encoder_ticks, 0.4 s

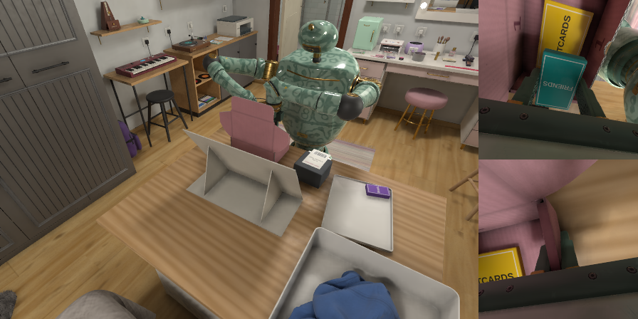R joints 125 52 -124 136 -144 79 -111, 477 -211 21, 43 0 -90, 1 -100 0, 9. L joints 115 5 -89 98 137 -111 39, 435 -45 111, 0 2 -100, -100 0 0, 54. Torso joints 196. Base. Camera 1296 396 727, -63 -46 -62, -57 82 -2
3476,2636,636,3594,410,2946,785,9,3359,2107,1034,3162,3603,782,2493,54,196,0,0,2048

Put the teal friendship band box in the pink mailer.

3469,2638,630,3599,385,2946,800,8,3264,2041,1003,3102,3479,829,2471,51,195,0,0,2048
